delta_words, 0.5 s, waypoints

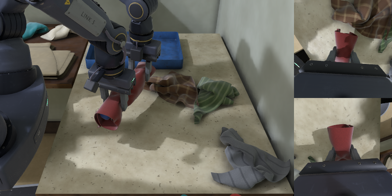R -87 503 665, 0 98 18, -94 -6 34, 42. L -22 499 805, -4 100 4, 95 6 -31, 39. Base. Camera 611, 0 59 81, 100 0 0

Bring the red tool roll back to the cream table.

R right 22 down 4 near 65 tipnear 1 ccw 12 tipright 3 close 5 L left 17 down 8 near 53 ccw 13 tipright 1 close 6 B500500500
